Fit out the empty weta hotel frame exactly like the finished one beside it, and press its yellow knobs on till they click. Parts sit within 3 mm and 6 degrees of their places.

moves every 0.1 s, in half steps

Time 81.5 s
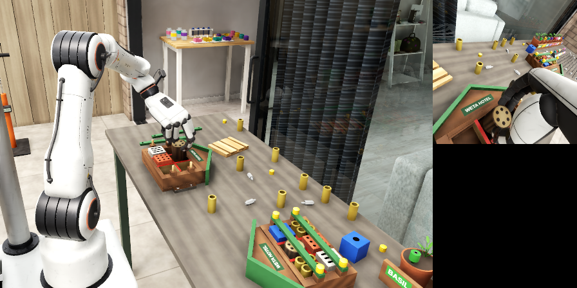C526 R473650558508599514583501444045t521534677i534600678m509600677r485561580l469559573e425552468

R501508496501500498500
R501506496
R498502493t503520495i499489497m499492498
R497502488
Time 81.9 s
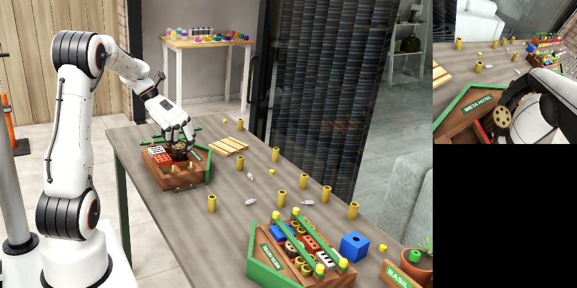C526 R473651558508599514583501444045t522534676i534600678m508600677r485561580l469559573e425552467

R495502489
R498504496497500500500
R502508504493500502500
R506512509488500503500
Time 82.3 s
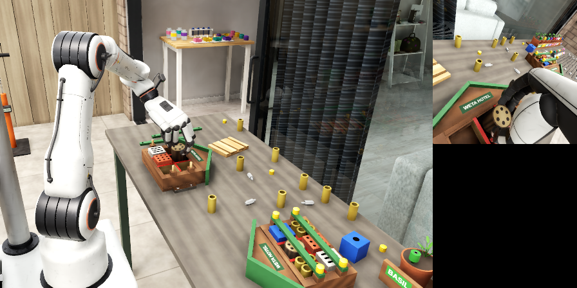C526 R473653557507599510583500444044t522534676i535600678m508599678r485561580l469559573e425552468

R508518513482500507500
R507524515480500507500
R504526508
R502522501497500500500
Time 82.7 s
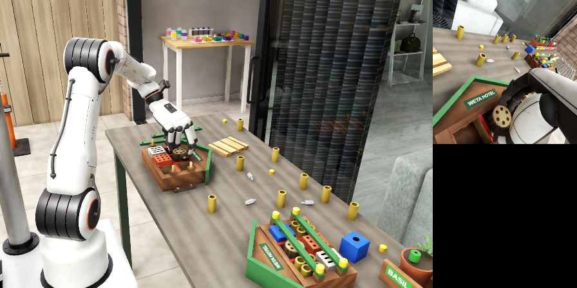C526 R474659560504600499583496444044t522534676i535600678m508599677r485561580l469559573e427558479

R500512497
hold
hold
Rt501519496i498488498m501493498
hold
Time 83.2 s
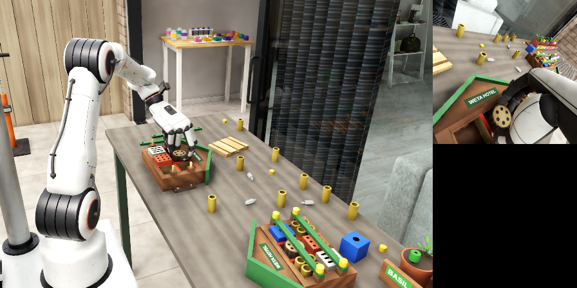C526 R474660559504600499583497444044t522534676i535600678m508599678r485561580l469559573e427558479

hold
Rt500510498i499494499m500496499
Rt501500500i500500499m499500500
Rt500499500i500501500m499501500
Rt500499500i500502500m500502500
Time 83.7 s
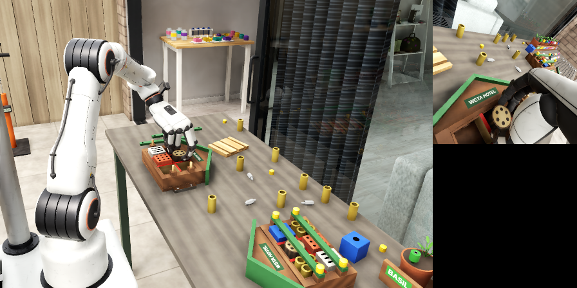C526 R474660560504600499583497444048t522532677i535602678m508601678r485561580l469559573e427558479

Rt500499500i500502500m500502500
Rt500498500i500503500m500503500
Rt500494500i500505500m500505500r500499502l501498503
Ri499504500m501505500r500497509l501497505
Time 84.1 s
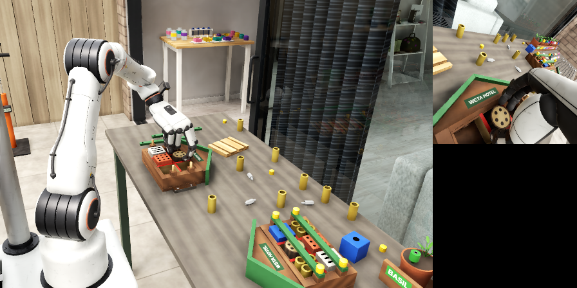C526 R474660560504600500583497444056t522528677i535606678m508605678r486560581l469558574e427558479

Rt499496500m501503500r500499507l501497508
Rr500499504l501499506
Rr500500503l501499505
Rr500500503
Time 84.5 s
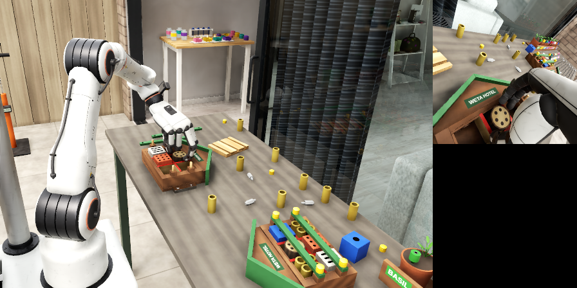C526 R474660560504600500583497444060t521525677i534607678m509607678r486558589l470555582e427558479

Rr500500503l500500503
Rr500500503
hold
Rr500499502
Rl501500500
Rr500499501
R498498496
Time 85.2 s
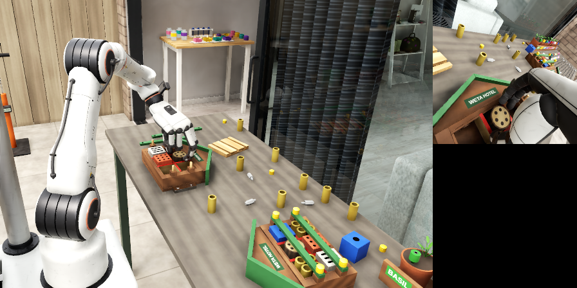C526 R474660559504600499583497444060t521525677i534607678m509607678r486557593l470556584e427558479

hold
hold
hold
R502476497t500495500i500506500m500506500
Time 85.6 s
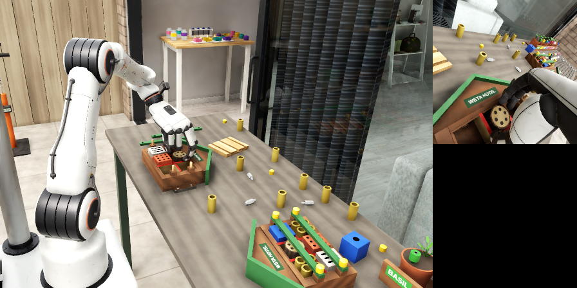C526 R473659559504600499583496444061t521525677i534607678m509607678r486557593l470556584e427558479

R509456492t500492500i500508500m500509500
R530446472i500507500
R551454453500496500500
R565470441500486500500
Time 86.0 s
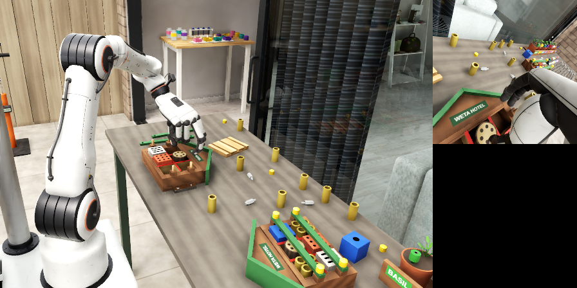C526 R482649553504600500585497447076t521518677i534615678m509616678r486557593l470556584e428554472

R571486438499478502500
R577494432500474500500
R579494429498476499500
R580494428498476499500
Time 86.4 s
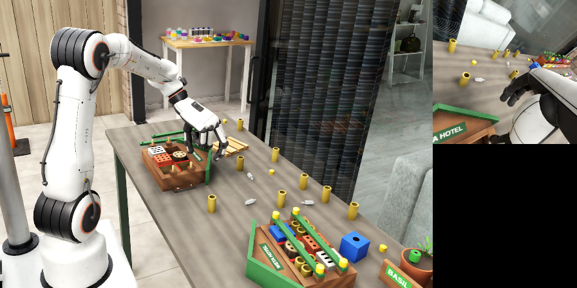C526 R498648539502600500593498463077t521518677i534615678m509616678r486557593l470556584e430549457

R579494429498476499500
R580494428500478497500
R580494428500478497500
R582496426501478498500
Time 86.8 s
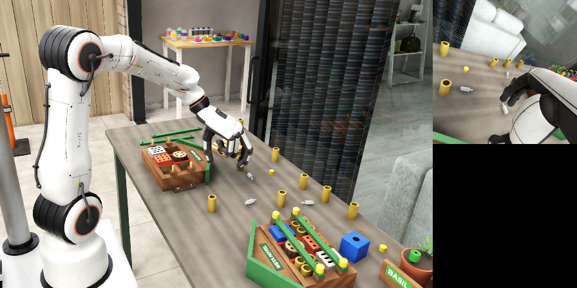C526 R516647524502600500598499481077t521518677i534615678m509616678r486557593l470556584e429546446

R583496427501476498500
R582494429500476497500
R582494429500478497500
R580496428500478497500
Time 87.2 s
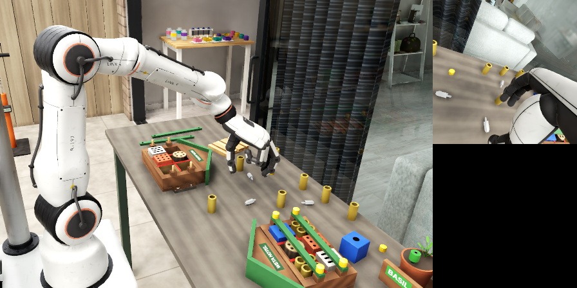C526 R534647509501600501600499499077t521518677i534615678m509616678r486557593l470556584e428545440

R580496428500478497500
R582494426500478497500
R583494427498478499500
R582494429498478499500
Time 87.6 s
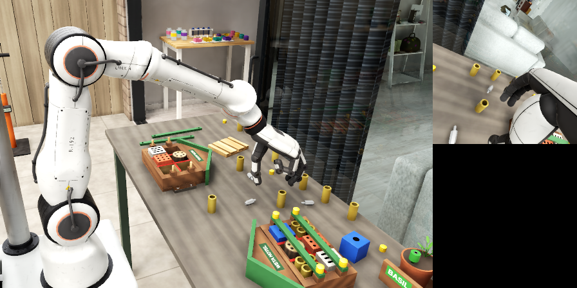C526 R551646494500600500599500516077t521518677i534615678m509616678r486557593l470556584e433546439

R580496432500478497500
R577496432501478498500
R579496429501478498500
R579496429500478497500
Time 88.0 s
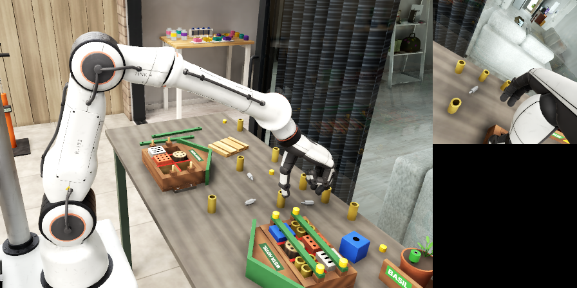C526 R569645480500600500594500533077t521518677i534615678m509616678r486557593l470556584e443548439

R579496429500478497500
R580496428500478500500
R578496431500478500500
R577498432501476498500
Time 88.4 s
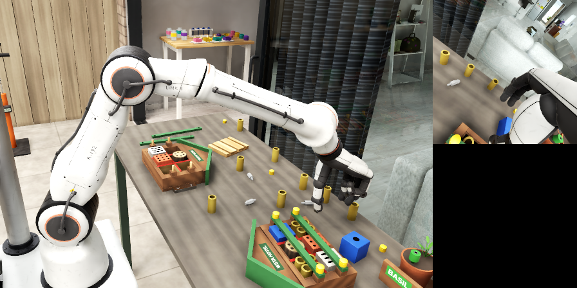C526 R586644465499600500587501549077t521518677i534615678m509616678r486557593l470556584e459553436

R571502438501476498500
R560522445500482497500
R549546454
R532554469
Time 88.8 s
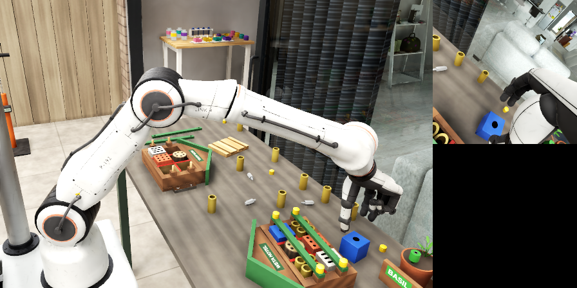C526 R599651454499600500581501558077t521518677i534615678m509616678r486557593l470556584e474562432

R516546485
R502524497
hold
R497498500
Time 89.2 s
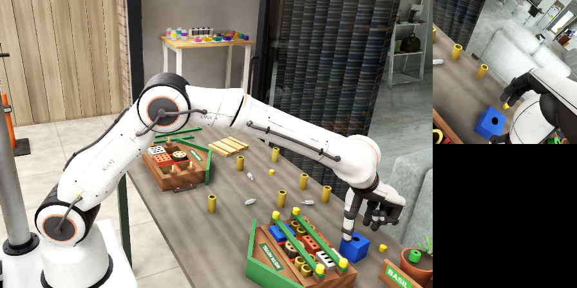C526 R601656453500600500582500558077t521518677i534615678m509616678r486557593l470556584e477565431

hold
hold
hold
R496498502
hold
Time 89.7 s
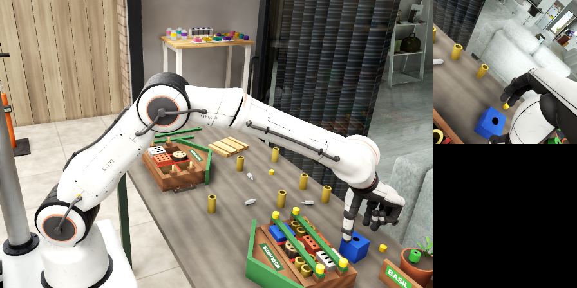C526 R600656453500600500582500558077t521518677i534615678m509616678r486557593l470556584e477565431

R496498502
hold
hold
hold
R497512500t500507500i500495500m500495500
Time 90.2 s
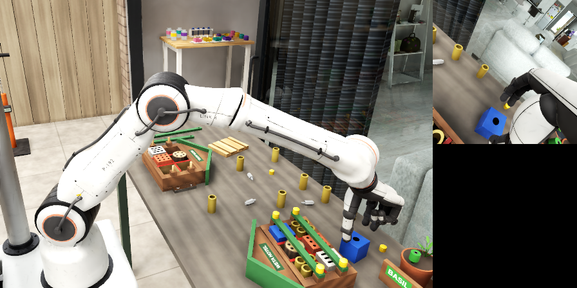C526 R600656453500600500582500558076t521518677i534615678m509616678r486557593l470556584e477564432

R496528499500502500500
R496534499t500506500i500495500m500495500
R498526499t500504500i500495500m500495500
R498514499t500503500i500495500m500495500
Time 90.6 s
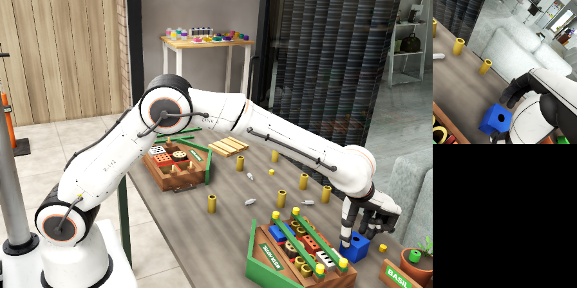C526 R600663453500600500582500557062t521525677i534608678m509609678r486557593l470556584e478565432

R497502500500500500500t500503500i500495500m500495500
Rt500504500i500495500m500495500
Rt500504500i500495500m500495500
Rt500504500i500495500m500495500
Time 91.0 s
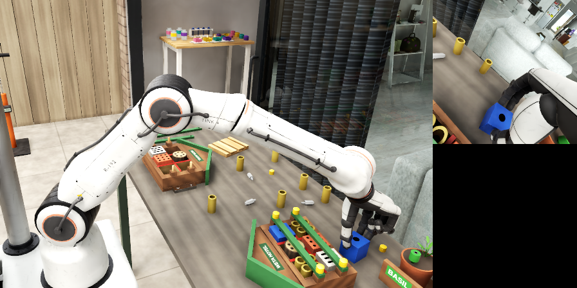C526 R600663453500600500582500557052t521529677i534602678m509602678r486557593l470556584e478566432

Rt500504500i500495500m500495500
Rt500503500i500498500m500499500
Rt501511498i499496499m500496498r500500497l500500498
Rt501519496i499493498m500493497r500500496l501500496
Rt502521495i499491498m500491497r500500496l501501496
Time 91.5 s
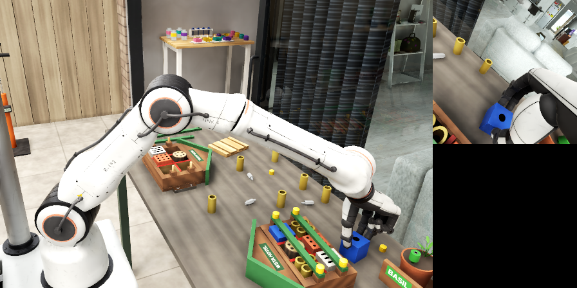C526 R600663453500600500582500557048t521531677i534601678m509601678r486557590l470556582e478566432

Rt501521496i499489498m500490498r500500496l501501496
Rt501520496m499490497r500500496l501501496
Rr500501496
R498494499r500501496l500501497
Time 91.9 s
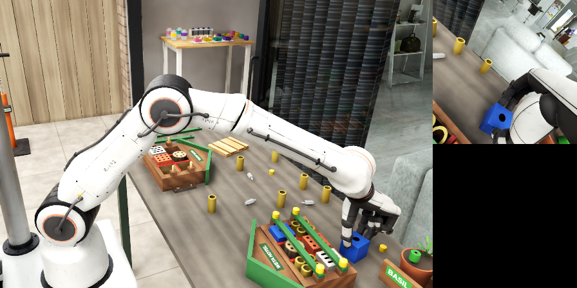C526 R600663453500600500582500557048t521532677i534600678m509600678r486557585l470557577e478566432

R496474502m500490497r500501496l500501497
R492448504
R487420508r499501497l500501497
R481404513
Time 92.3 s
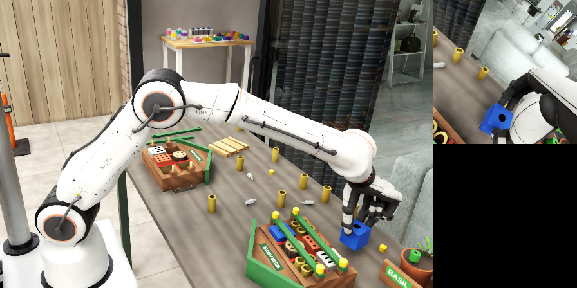C526 R599653454500600500582500557048t521531677i534600678m509600678r486558582l470558574e474563432

R469402525r499502498l500501498
R454414536
R435446549500502500500
R417476563498504499500r500502499
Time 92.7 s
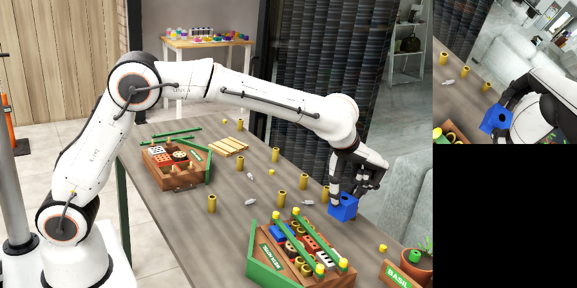C526 R587636463501600500583499556048t521531677i534600678m509600678r485560580l469559572e463555434

R410492568500504497500
R413492568500502497500
R412492569498502499500
R412492569498502499500
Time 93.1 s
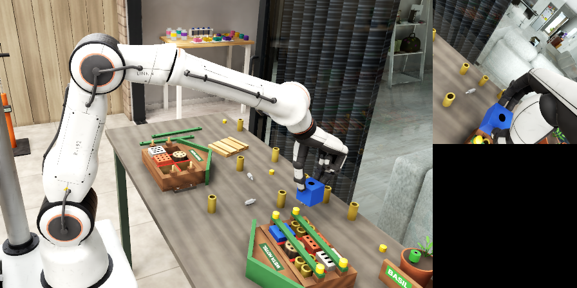C526 R568635478504600499584497554048t521531677i534600678m509600678r486561579l469559572e444548437

R410492568501502498500
R412492567501502498500
R413492565500502500500
R412492567500502500500
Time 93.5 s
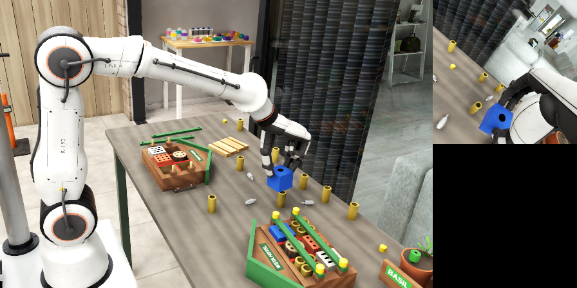C526 R549634492506600499585495552048t521531677i534600678m509600678r486561579l469559572e429545435

R413492568500502500500
R413492568500504500500
R413494568500504500500
R410494568501502498500
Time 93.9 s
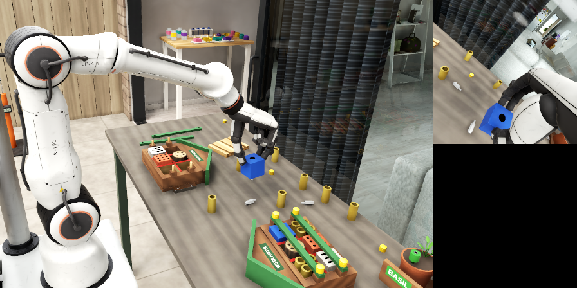C526 R530632507508600498587494550048t521531677i534600678m509600678r486561579l469559572e418545430

R413494568501502498500
R413492568500502500500
R414494566500504500500
R412494567500504500500
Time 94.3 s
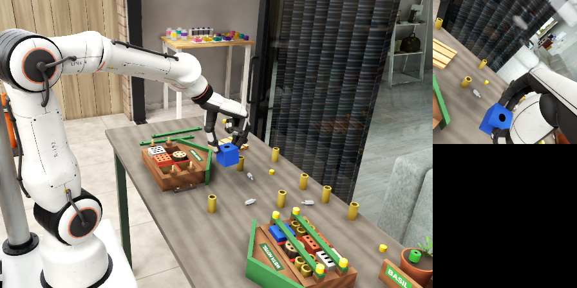C526 R511631522511599497588492547048t521531677i534600678m509600678r486561579l469559572e415545425

R410494568500502500500
R413494568500502500500
R413496568500502500500
R413500568500502500500
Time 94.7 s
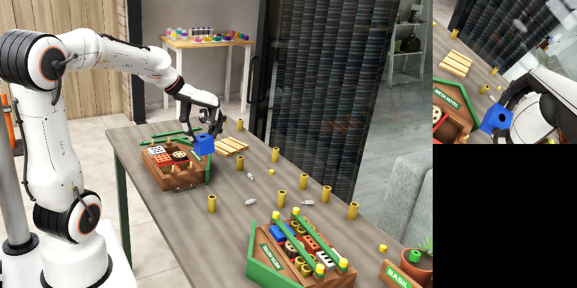C526 R492630536514599497588490546048t521531677i534600678m509600678r486561579l469559572e418545426

R421518561499502502500
R432542552499502502500
R458558534
R478564516
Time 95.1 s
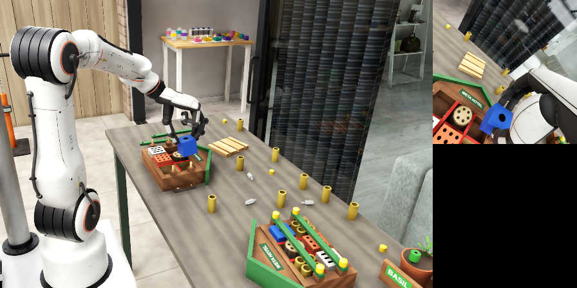C526 R480639546514599495589489545048t521531677i534600678m509600678r486561579l469559572e421545434

R493556502
R498544499
R501522498
R501506498502500501500
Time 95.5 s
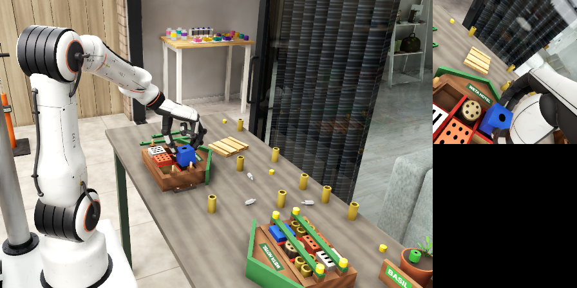C526 R479647546513599496589490545048t521531677i534600678m509600678r486561579l469559572e422545438

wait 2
R500498497
hold
R501498496
R504498495
R504498495
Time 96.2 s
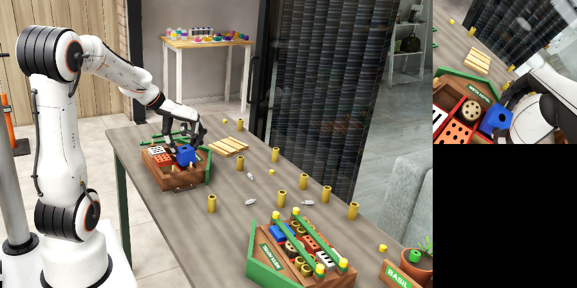C526 R480647546513599496589490545048t521531677i534600678m509600678r486561579l469559572e422545437

hold
hold
R500506497498500499500
R500512497
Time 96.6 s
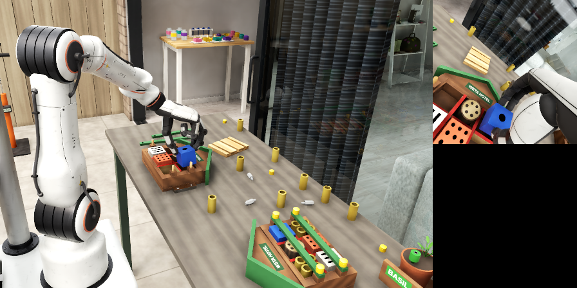C526 R480648546513599495589490545048t521531677i534600678m509600678r486561579l469559572e422545438

R500512497498502499500
R498506499
R494502501
R492502501t503520496
